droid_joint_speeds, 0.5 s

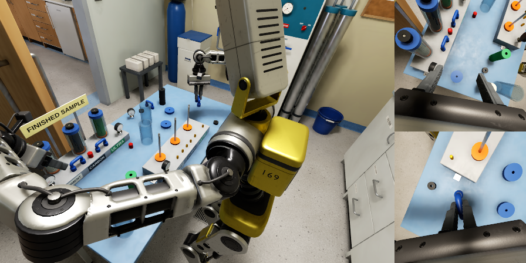R joints 106 74 -106 103 -73 91 -104, 379 -350 143, -16 18 -97, 75 67 0, 11. L joints 119 58 -122 71 -47 80 -73, 511 341 224, 8 -46 -88, -98 -17 0, 72. Torso joints 438. Base. Camera -17 498 717, 31 -69 -66, -88 -47 8

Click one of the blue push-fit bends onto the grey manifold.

[0.16, -0.08, 0.23, 0.63, 0.21, -0.07, 1.28, 1.00, 0.00, 0.00, 0.00, 0.00, 0.00, 0.00, 0.00, 0.35, 0.001, 0.000, 0.000, 0.000]
